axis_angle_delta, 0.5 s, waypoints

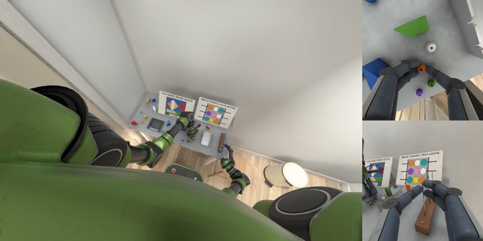R 391 -207 101, 94 34 2, 34 -94 -1, 1, tips 0 -9 146, 12 9 147, -12 9 147. L 416 49 17, 0 0 -100, -64 -77 0, 11, tips 0 14 146, 12 -14 147, -12 -14 147. Base. Camera 91 19 957, 42 14 -90, 32 -95 0

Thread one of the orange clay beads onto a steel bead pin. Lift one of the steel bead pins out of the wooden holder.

right position: 0.0 0.0 0.0; gripper: 0.0; thumb: 0.0 0.6 -0.2; index: 0.0 -0.5 -0.1; middle: 0.0 -0.4 -0.1
left position: 0.0 0.1 -0.2; gripper: 0.0; thumb: 0.0 -0.5 -0.2; index: 0.0 0.4 -0.1; middle: 0.0 0.3 -0.1
